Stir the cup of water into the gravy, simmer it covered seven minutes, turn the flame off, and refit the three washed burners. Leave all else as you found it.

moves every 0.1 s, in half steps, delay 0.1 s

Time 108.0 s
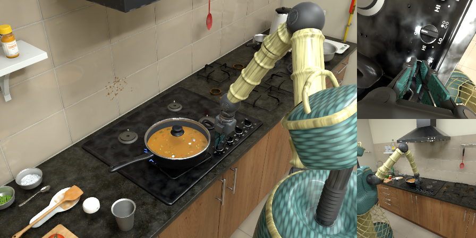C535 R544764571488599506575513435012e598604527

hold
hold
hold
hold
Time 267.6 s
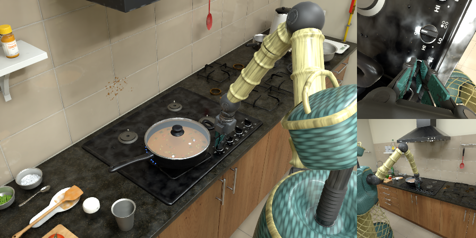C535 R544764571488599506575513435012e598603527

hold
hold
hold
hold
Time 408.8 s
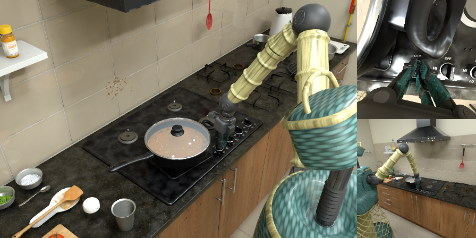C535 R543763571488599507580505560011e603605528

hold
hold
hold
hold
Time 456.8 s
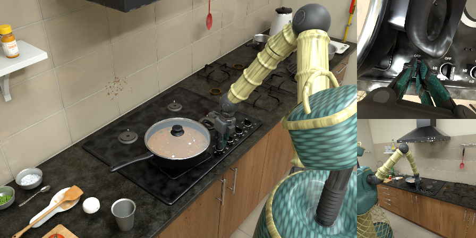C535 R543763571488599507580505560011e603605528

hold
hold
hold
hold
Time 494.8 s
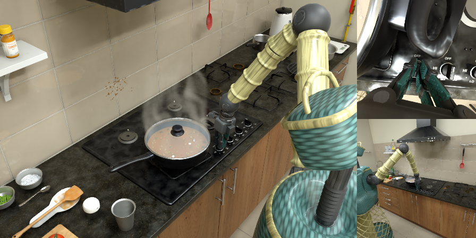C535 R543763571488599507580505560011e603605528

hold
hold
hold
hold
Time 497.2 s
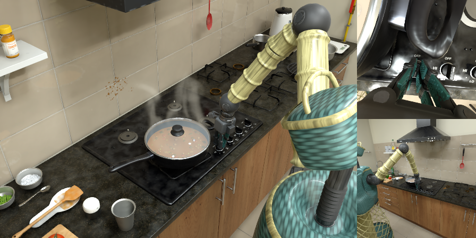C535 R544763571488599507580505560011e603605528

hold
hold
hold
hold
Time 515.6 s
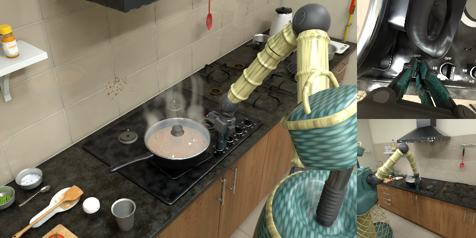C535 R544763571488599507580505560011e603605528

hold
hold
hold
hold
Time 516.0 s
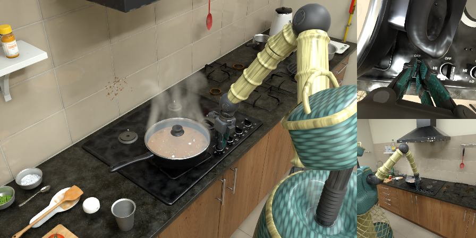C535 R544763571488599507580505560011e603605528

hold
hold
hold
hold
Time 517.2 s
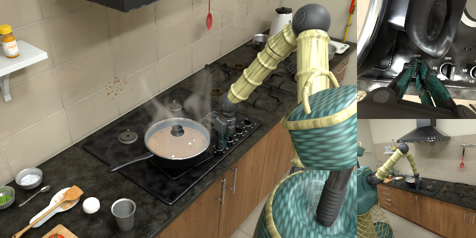C535 R544763571488599507580505560011e603605528

hold
hold
hold
hold
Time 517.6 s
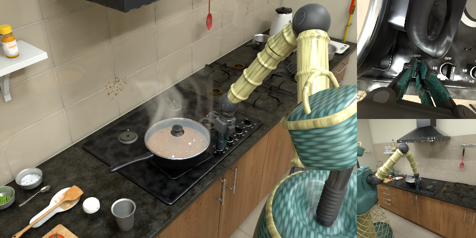C535 R544763571488599507580505560011e603605528

hold
hold
hold
hold
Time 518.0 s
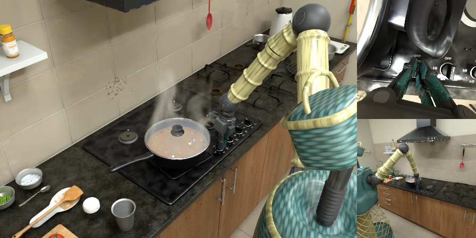C535 R544763571488599507580505560011e603605528

hold
hold
hold
hold
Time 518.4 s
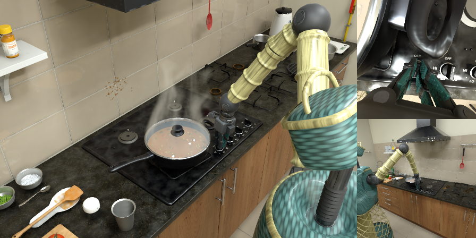C535 R544763571488599507580505560011e603605528

hold
hold
hold
hold
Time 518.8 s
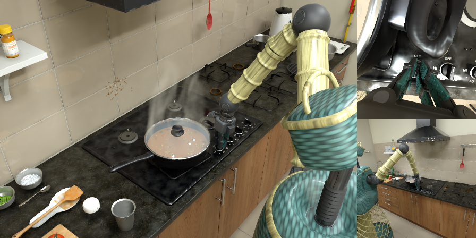C535 R544763571488599507580505560011e603605528

hold
hold
hold
hold
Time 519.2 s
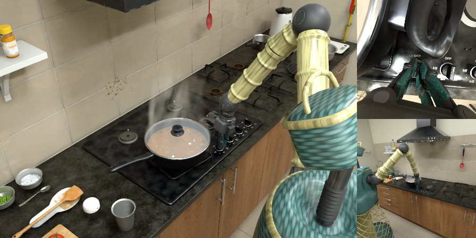C535 R544763571488599507580505560011e603605528

hold
hold
hold
hold
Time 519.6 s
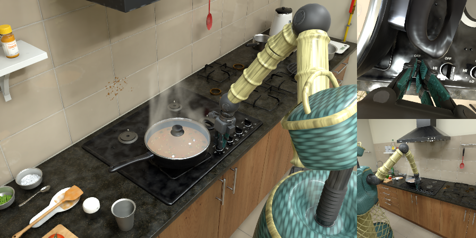C535 R544763571488599507580505560011e603605528

hold
hold
hold
hold
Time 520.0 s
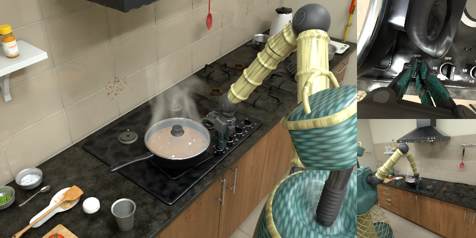C535 R544763571488599507580505560011e603605528

hold
hold
hold
hold
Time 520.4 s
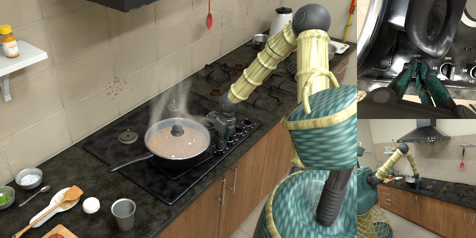C535 R544763571488599507580505560011e603605528

hold
hold
hold
hold
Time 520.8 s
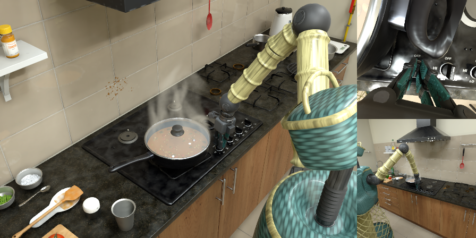C535 R544763571488599507580505560011e603605528

hold
hold
hold
hold
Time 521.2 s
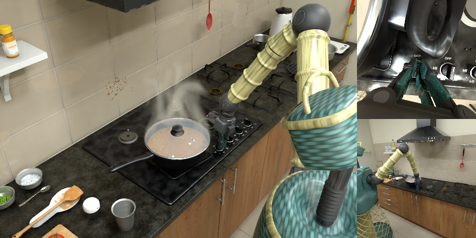C535 R544763571488599507580505560011e603605528

hold
hold
hold
hold
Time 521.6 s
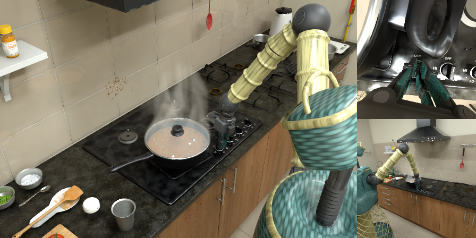C535 R544763571488599507580505560011e603605528

hold
hold
hold
hold
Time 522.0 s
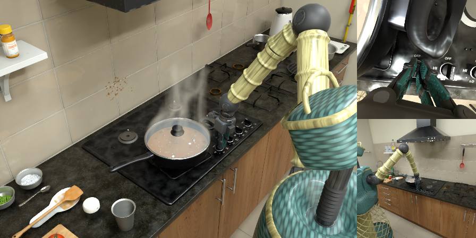C535 R544763571488599507580505560011e603605528

hold
hold
hold
hold
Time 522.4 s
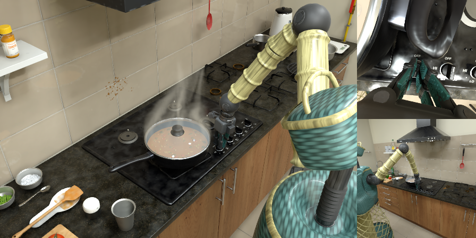C535 R544763571488599507580505560011e603605528

hold
hold
hold
hold
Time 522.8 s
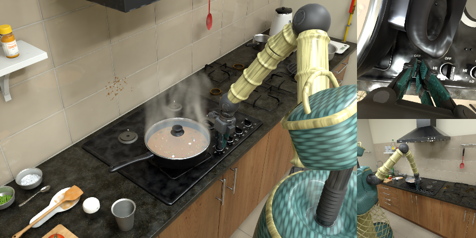C535 R544763571488599507580505560011e603605528

hold
hold
hold
hold
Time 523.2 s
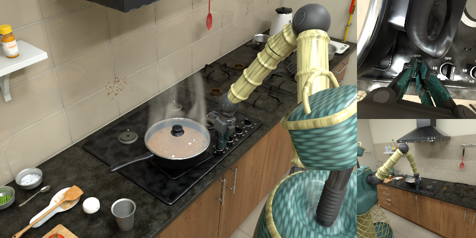C535 R544763571488599507580505560011e603605528

hold
hold
hold
hold
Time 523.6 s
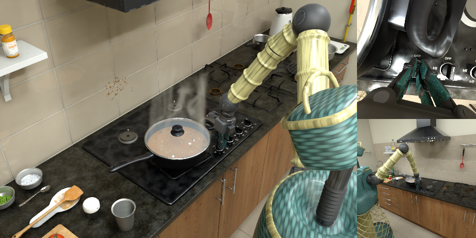C535 R544763571488599507580505560011e603605528

hold
hold
hold
hold
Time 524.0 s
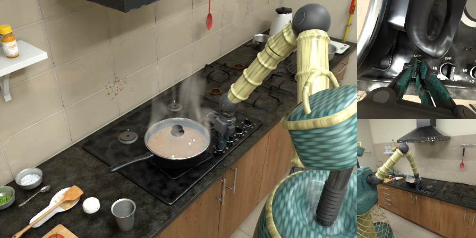C535 R544763571488599507580505560011e603605528

hold
hold
hold
hold
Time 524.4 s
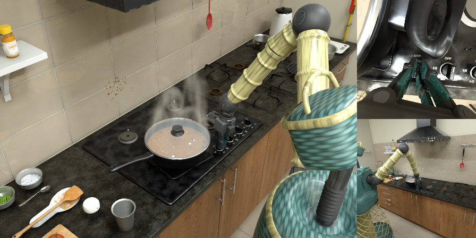C535 R544763571488599507580505560011e603605528

hold
hold
hold
hold
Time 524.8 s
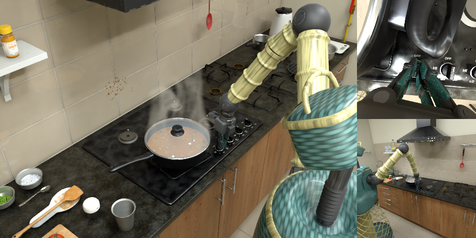C535 R544763571488599507580505560011e603605528

hold
hold
hold
hold
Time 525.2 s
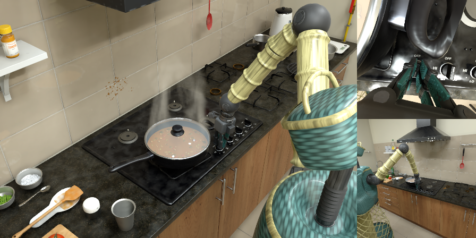C535 R544763571488599507580505560011e603605528

hold
hold
hold
hold
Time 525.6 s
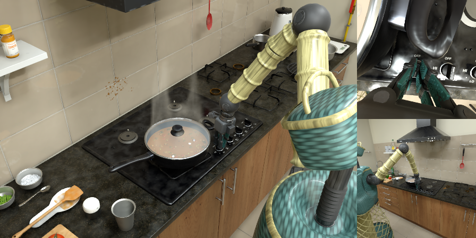C535 R544763571488599507580505560011e603605528

hold
hold
hold
hold
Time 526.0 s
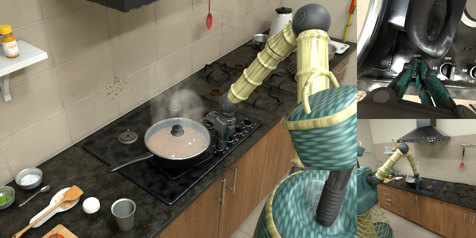C535 R544763571488599507580505560011e603605528

hold
hold
hold
hold
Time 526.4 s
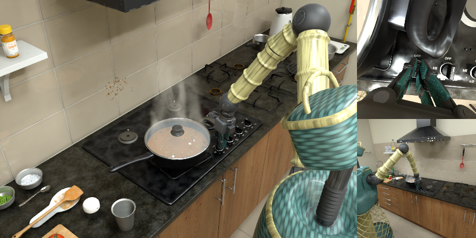C535 R544763571488599507580505560011e603605528

hold
hold
hold
hold
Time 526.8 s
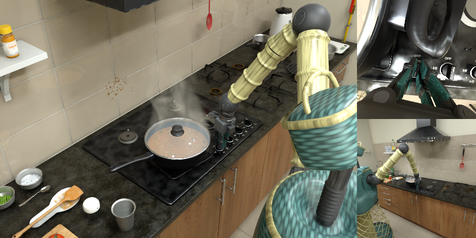C535 R544763571488599507580505560011e603605528

hold
hold
hold
hold
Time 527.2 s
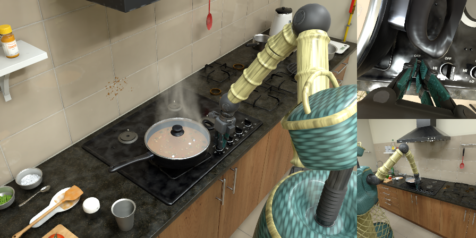C535 R544763571488599507580505560011e603605528

hold
hold
hold
hold
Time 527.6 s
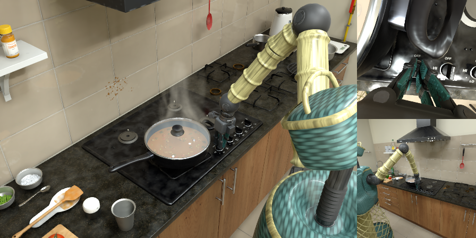C535 R544763571488599507580505560011e603605528

hold
hold
hold
hold
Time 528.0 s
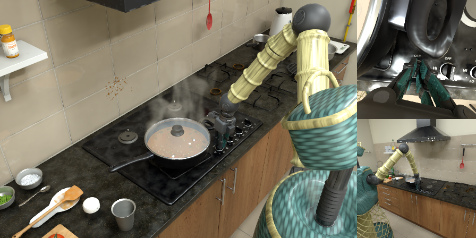C535 R544763571488599507580505560011e603605528

hold
hold
hold
hold
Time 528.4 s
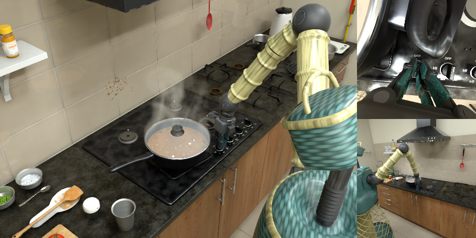C535 R544763571488599507580505560011e603605528

hold
hold
hold
hold
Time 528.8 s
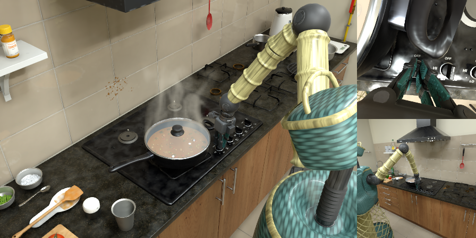C535 R544763571488599507580505560011e603605528

hold
hold
hold
hold
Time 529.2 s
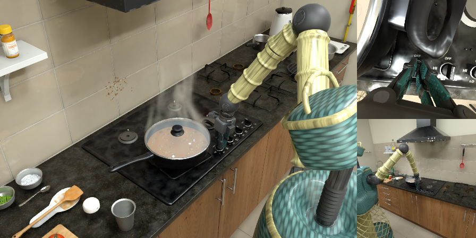C535 R544763571488599507580505560011e603605528

hold
hold
hold
hold
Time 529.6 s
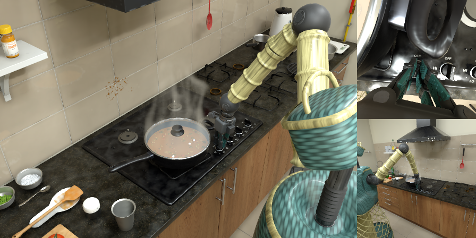C535 R544763571488599507580505560011e603605528

hold
hold
hold
hold
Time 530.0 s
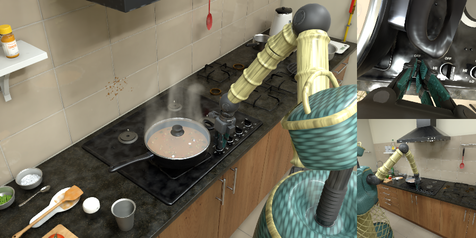C535 R544763571488599507580505560011e603605528

hold
hold
hold
hold
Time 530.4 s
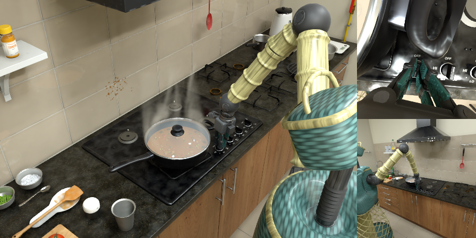C535 R544763571488599507580505560011e603605528

hold
hold
hold
hold
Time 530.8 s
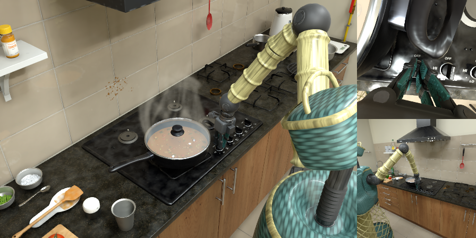C535 R544763571488599507580505560011e603605528

hold
hold
hold
hold
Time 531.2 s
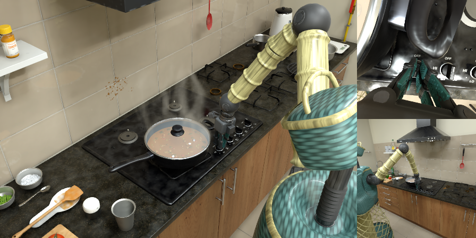C535 R544763571488599507580505560011e603605528

hold
hold
hold
hold
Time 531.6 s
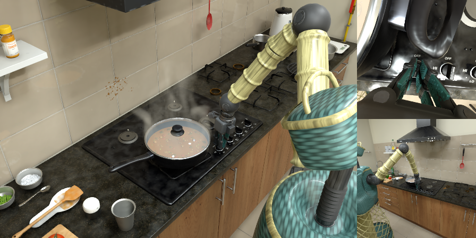C535 R544763571488599507580505560011e603605528

hold
hold
hold
hold
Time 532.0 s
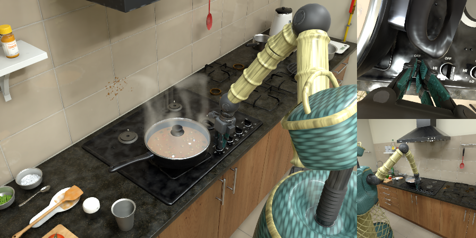C535 R544763571488599507580505560011e603605528

hold
hold
hold
hold
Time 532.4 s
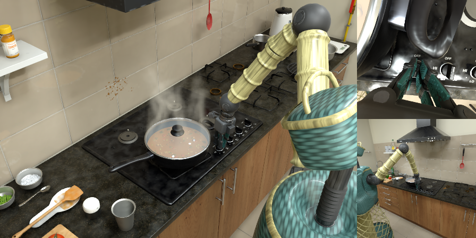C535 R544763571488599507580505560011e603605528

hold
hold
hold
hold
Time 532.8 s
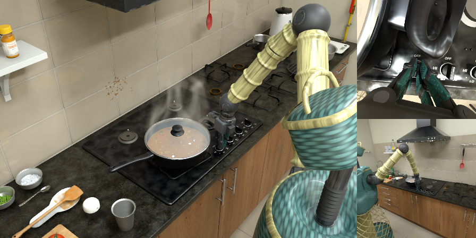C535 R544763571488599507580505560011e603605528

hold
hold
hold
hold
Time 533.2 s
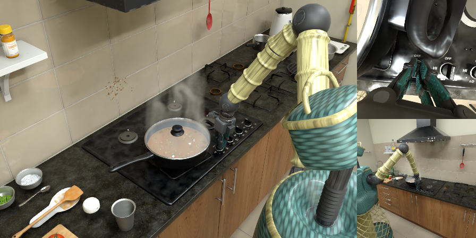C535 R544763571488599507580505560011e603605528

hold
hold
hold
hold
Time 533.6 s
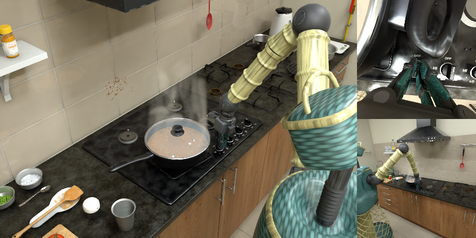C535 R544763571488599507580505560011e603605528

hold
hold
hold
hold
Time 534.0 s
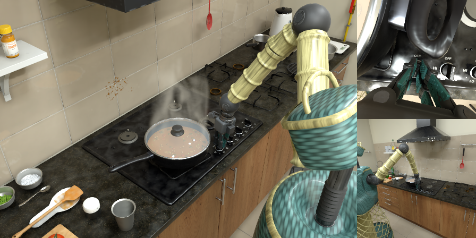C535 R544763571488599507580505560011e603605528

hold
hold
hold
hold
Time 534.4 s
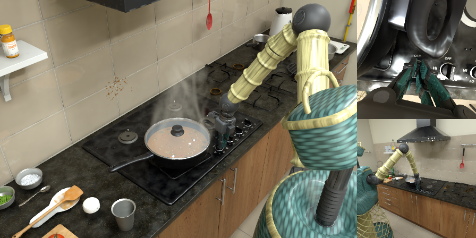C535 R544763571488599507580505560011e603605528

hold
hold
hold
hold
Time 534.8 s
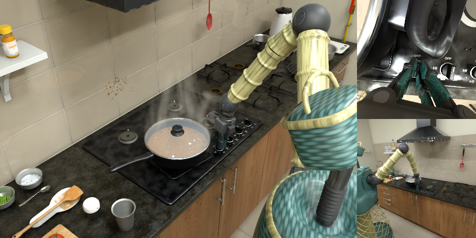C535 R544763571488599507580505560011e603605528

hold
hold
hold
hold
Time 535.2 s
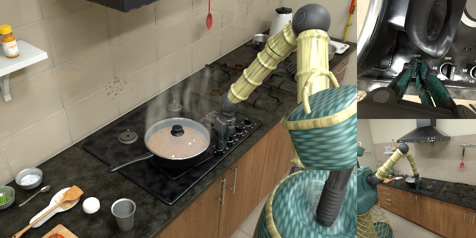C535 R544763571488599507580505560011e603605528

hold
hold
hold
hold
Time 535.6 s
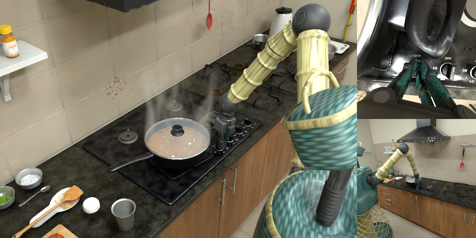C535 R544763571488599507580505560011e603605528

hold
hold
hold
hold
